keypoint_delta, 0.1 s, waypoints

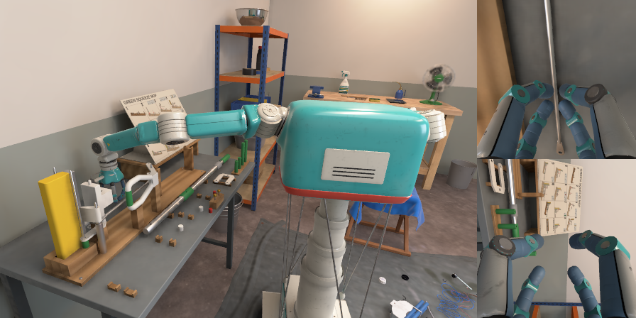R 283 370 1205, -99 2 12, 7 -70 71, 42, tips 0 -28 123, 28 0 123, 0 28 123, -28 0 123. L -450 550 918, 5 100 -2, -89 4 -45, 14, tips 0 14 123, 13 0 123, 0 -14 123, -13 0 123. Base. Camera 584, 2 37 93, 100 -4 0

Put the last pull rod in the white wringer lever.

R500499501500504495500498502t500500499i500500500m500501500r500500500 L501506502496500496508500504t500504500i504500500m500496500r496500500 B500500500
